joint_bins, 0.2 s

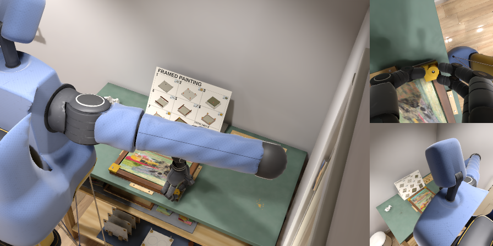R joints 72 74 -116 131 -58 -31 -20, 380 -418 46, -1 0 -100, -93 36 1, 24, tips 0 -24 158, 15 23 160, -15 23 160. Torso joints 928. Base. Camera -646 -862 1571, 66 28 -70, 43 -90 5

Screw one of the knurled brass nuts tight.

134 126 121 128 129 128 57 40 128 128 128 128 128 128 128 128 128 128 128 128 128
